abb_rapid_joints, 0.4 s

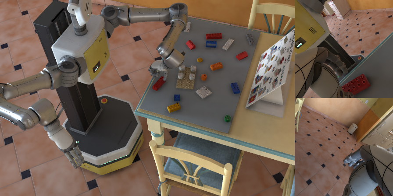R joints 82 135 -70 101 -76 70 -165, 371 -622 284, 0 0 -100, 90 -43 0, 104, tips 9 -10 133, 25 112 135, 7 113 135, -11 113 131. L joints 84 41 -65 110 131 -102 -96, 459 68 76, 0 0 -100, 99 -14 0, 46, tips 14 -20 134, 25 -82 135, 7 -82 135, -11 -44 72. Torso joints 560. Base. Camera 1070 -1174 1608, -31 55 -78, 91 41 -7
T_ROB_R: MoveAbsJ [82.3,134.7,-70.4,101.4,-76.2,69.5,-164.9], vmax, fine, tool0;
T_ROB_R: g_MoveTo 103.7;
T_ROB_R: Set_thumb [8.8,-9.9,133.1];
T_ROB_R: Set_index [24.9,112.3,134.9];
T_ROB_R: Set_middle [6.5,112.7,135.3];
T_ROB_R: Set_ring [-11.4,113.1,131.3];
T_ROB_L: MoveAbsJ [84.3,41.1,-64.9,109.9,131.1,-102.2,-96.5], vmax, fine, tool0;
T_ROB_L: g_MoveTo 45.7;
T_ROB_L: Set_thumb [13.5,-19.8,133.9];
T_ROB_L: Set_index [25.4,-81.6,135.3];
T_ROB_L: Set_middle [6.5,-81.9,134.9];
T_ROB_L: Set_ring [-11.1,-43.7,71.6];
Set_torso [560.3];
Set_base [0.0,0.0,0.0];

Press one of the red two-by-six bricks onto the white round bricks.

T_ROB_R: MoveAbsJ [82.3,134.7,-70.5,101.4,-76.2,69.5,-164.9], vmax, fine, tool0;
T_ROB_L: MoveAbsJ [84.7,39.9,-65.1,110.5,131.1,-102.9,-97.7], vmax, fine, tool0;
T_ROB_L: g_MoveTo 45.8;
T_ROB_L: Set_thumb [13.7,-19.6,134.0];
T_ROB_L: Set_index [25.4,-81.8,135.0];
T_ROB_L: Set_middle [6.5,-82.0,134.9];
T_ROB_L: Set_ring [-11.1,-43.7,71.1];
